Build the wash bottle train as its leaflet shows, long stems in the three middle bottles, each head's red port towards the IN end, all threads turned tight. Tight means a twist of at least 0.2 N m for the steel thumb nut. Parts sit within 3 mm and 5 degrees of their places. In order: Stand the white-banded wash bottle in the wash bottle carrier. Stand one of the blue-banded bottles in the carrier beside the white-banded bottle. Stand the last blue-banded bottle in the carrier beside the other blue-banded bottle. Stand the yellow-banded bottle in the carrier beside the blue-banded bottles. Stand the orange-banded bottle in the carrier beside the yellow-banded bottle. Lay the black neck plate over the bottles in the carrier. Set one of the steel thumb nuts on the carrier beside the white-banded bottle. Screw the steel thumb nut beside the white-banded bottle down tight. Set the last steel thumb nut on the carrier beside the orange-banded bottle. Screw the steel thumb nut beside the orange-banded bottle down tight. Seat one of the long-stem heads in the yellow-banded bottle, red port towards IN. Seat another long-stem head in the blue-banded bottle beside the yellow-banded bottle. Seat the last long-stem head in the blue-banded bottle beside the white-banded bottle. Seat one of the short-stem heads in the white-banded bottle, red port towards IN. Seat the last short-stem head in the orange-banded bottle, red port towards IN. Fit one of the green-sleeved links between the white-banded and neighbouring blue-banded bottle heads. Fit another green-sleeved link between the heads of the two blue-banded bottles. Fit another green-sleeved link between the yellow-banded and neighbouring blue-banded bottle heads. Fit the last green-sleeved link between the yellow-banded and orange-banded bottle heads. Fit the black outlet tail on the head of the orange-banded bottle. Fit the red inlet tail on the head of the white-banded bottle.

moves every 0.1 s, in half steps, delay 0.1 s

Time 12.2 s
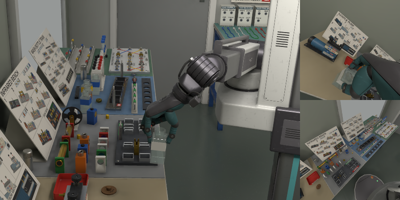C522 R508642543501600500401501514035t515520622i523569623m506569623r492529564l483531556e546597567

R449472598
R447480601
R447486601
R447486601
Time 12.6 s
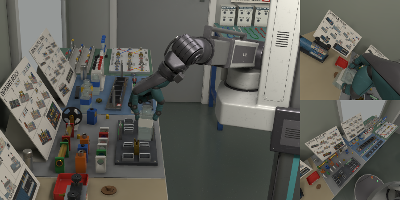C522 R498635563501600500401501513035t515520622i523569623m506569623r492529564l483531556e538592585

R447486601501498502500
R447486601
R447486601
R447486601
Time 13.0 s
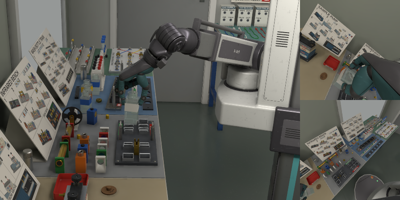C522 R487632584500600500401500511035t515520622i523569623m506569623r492529564l483531556e530590603

R445486600500500500500
R445486600
R447486601
R446486604
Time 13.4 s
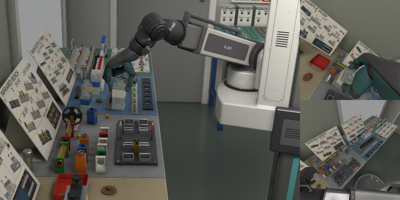C522 R476630605501600499401501511035t515520622i523569623m506569623r492529564l483531556e522588621

R449486605
R453486604501498502500
R461486606
R469486611
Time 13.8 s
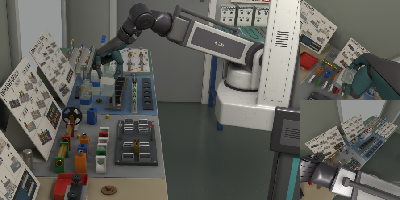C522 R466627626500600500401500510035t515520622i523569623m506569623r492529564l483531556e514586639

R479486611
R487486613500500500500
R495486613
R500488614
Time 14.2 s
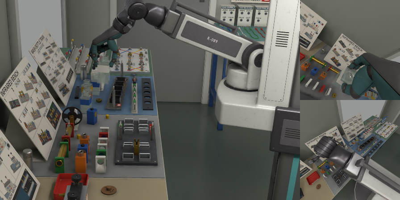C522 R461624649500600499400500510034t515520622i523569623m506569623r492529564l483531556e511584658

R505488614
R505488614
R503488615502498499500
R503488615
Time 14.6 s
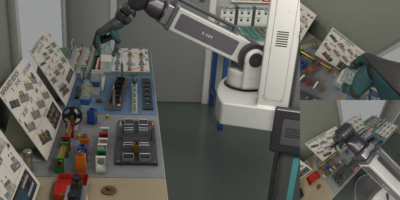C522 R462621673500600499400500510034t515520622i523569623m506569623r492529564l483531556e512583677

R503486615
R503486615
R503488615
R505488614500500500500
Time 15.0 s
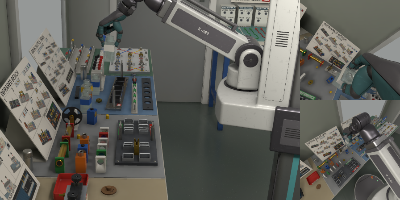C522 R463619697500600500400500509034t515520622i523569623m506569623r492529564l483531556e513580696

R505488614
R503488615
R502488613
R502490613503498501500
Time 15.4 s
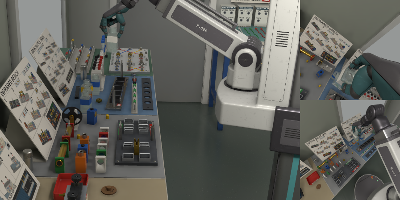C522 R465616721500600499400500508034t515520622i523569623m506569623r492529564l483531556e513578716

R504500612
R504516609
R503548589
R503572563500500500500
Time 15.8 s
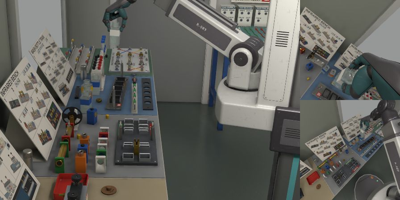C522 R466617744500600500400500507034t515520622i523569623m506569623r492529564l483531556e513578735

R502556532
hold
hold
Rt503524493i499487497m499488496
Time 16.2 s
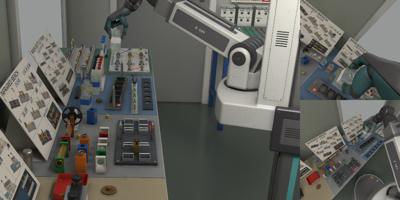C522 R466627753500600499400500507034t515520622i523569623m506569623r492529564l483531556e514586742

hold
hold
R497500499
R497502499
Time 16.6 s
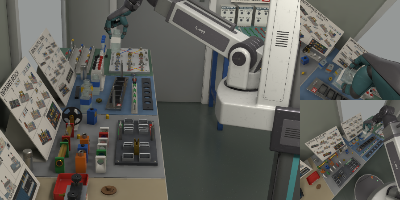C522 R466627752500600500400500507034t516520622i524569623m506569623r492529564l483531556e514586742

hold
hold
hold
R499546503
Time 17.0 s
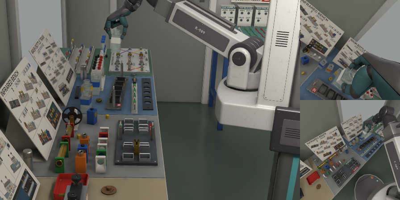C522 R466627752500600500400500507034t516520622i524569623m506569623r492529564l483531556e513586742

R499592503
R501614502
R500612500500498500500
R500612500
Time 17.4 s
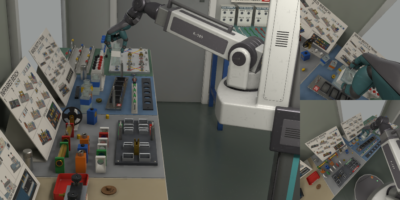C522 R466645752500600500400500507034t516520622i524569623m506569623r492529564l483531556e514599741

R498610501
R499608503
R500602500
R500580500
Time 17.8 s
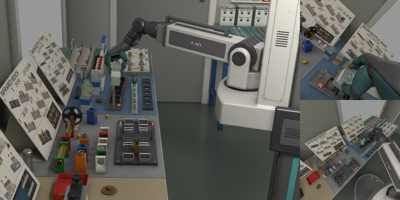C522 R466669753500600500400500506034t516520622i524569623m506569623r492529564l483531556e515618741

R500554500
R500526500
R500508500
hold
